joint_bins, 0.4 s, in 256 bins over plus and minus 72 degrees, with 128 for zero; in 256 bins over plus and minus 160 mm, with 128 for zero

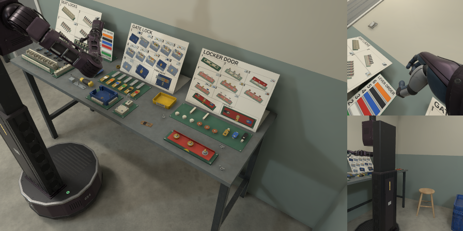R joints 28 37 -52 104 -34 -13 77, 545 -14 1061, 65 48 -59, 47 36 80, 23, tips 13 15 91, 14 64 91, 6 36 62, -9 34 55, -18 33 50. Torso joints 807. Base. Camera -453 -1283 1803, 59 43 -68, 59 -81 0

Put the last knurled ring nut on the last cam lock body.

139 134 113 134 182 91 85 73 128 128 128 128 128 128 128 128 128 128 128 128 128 128 128 127 128 128 128
